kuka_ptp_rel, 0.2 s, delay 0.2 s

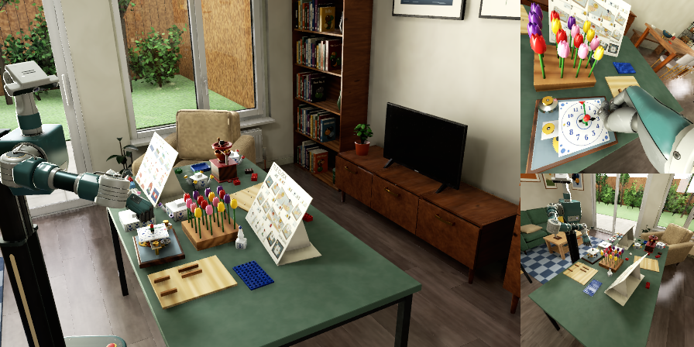R joints 81 15 -112 125 35 -94 136, 391 76 914, 3 18 -98, 97 -25 -1, 0, tips 35 65 102, 21 42 64, 6 40 64, -10 38 59, -22 38 55. Torso joints 751. Base. Camera 899 -1566 1787, -3 92 -38, 100 1 -4

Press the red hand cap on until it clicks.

PTP_REL {A1 2.51, A2 0.93, A3 2.40, A4 4.07, A5 3.54, A6 -2.60, A7 0.62}
